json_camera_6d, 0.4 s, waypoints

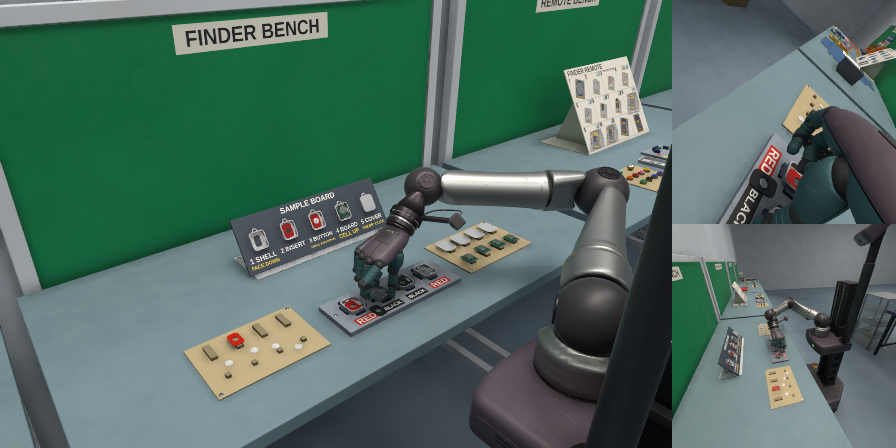R 79 141 1002, -14 95 29, -67 12 -74, 44, tips 15 -1 125, 16 73 108, 6 44 74, -10 40 66, -22 39 60. Base. Camera 625, -1 -89 -46
{"arm": {"position": [0.079, 0.141, 1.002], "rotation": [0.732, 0.296, -0.614, -0.666, 0.122, -0.736], "gripper": 0.044, "thumb": [0.015, -0.001, 0.125], "index": [0.016, 0.073, 0.108], "middle": [0.006, 0.044, 0.074], "ring": [-0.010, 0.040, 0.066], "little": [-0.022, 0.039, 0.060]}, "base": [0.000, 0.000, 0.000]}

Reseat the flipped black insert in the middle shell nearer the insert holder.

{"arm": {"position": [0.078, 0.152, 1.006], "rotation": [0.702, 0.307, -0.643, -0.709, 0.209, -0.674], "gripper": 0.037, "thumb": [0.015, 0.005, 0.126], "index": [0.017, 0.068, 0.107], "middle": [0.006, 0.044, 0.071], "ring": [-0.010, 0.040, 0.063], "little": [-0.021, 0.039, 0.057]}, "base": [0.000, 0.000, 0.000]}
